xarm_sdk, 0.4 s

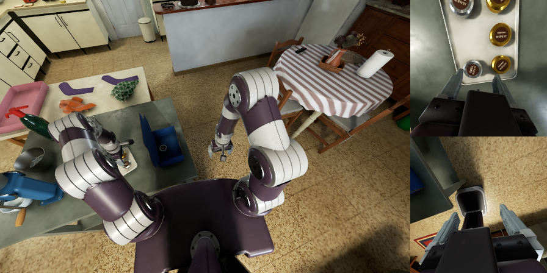R 317 -147 169, 0 0 -100, 0 -100 0, 94. L 424 436 81, -2 17 -99, 98 17 1, 69. Base. Camera 11 -10 863, 52 -9 -85, -17 -99 0
right.set_servo_cartesian([317.5, -146.5, 169.4, 179.9, 0.1, 0.0])
right.set_gripper_position(850)
left.set_servo_cartesian([424.2, 436.1, 80.6, 179.5, -9.8, 100.0])
left.set_gripper_position(623)
base.move(0.0, 0.0, 0.0)

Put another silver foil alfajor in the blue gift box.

right.set_servo_cartesian([317.3, -146.7, 169.4, 180.0, 0.1, 0.0])
left.set_servo_cartesian([414.4, 430.7, 49.1, 179.5, -9.8, 100.0])
base.move(0.0, 0.1, 0.0)
